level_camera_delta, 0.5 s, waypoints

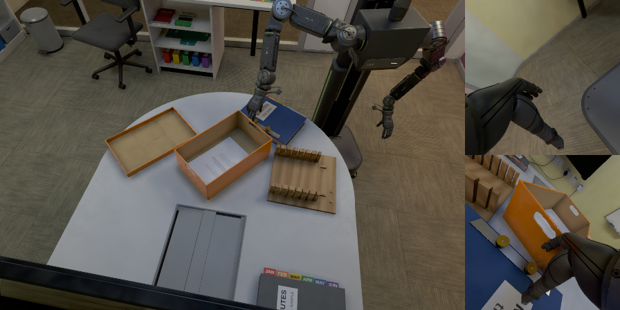R 131 1072 980, 0 100 0, -55 0 -84, 81, tips 12 -10 103, 20 85 105, 5 88 105, -9 34 55, -18 33 50. L 970 1412 1174, 0 100 0, -9 0 100, 81, tips 13 10 103, 18 -89 104, 3 -90 105, -11 -90 102, -24 -88 86. Base. Camera 1914, 1 82 57, 100 -1 0

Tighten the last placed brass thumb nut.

R500500500500500500472t500514501i500482500m500477500l500500500 B500500500
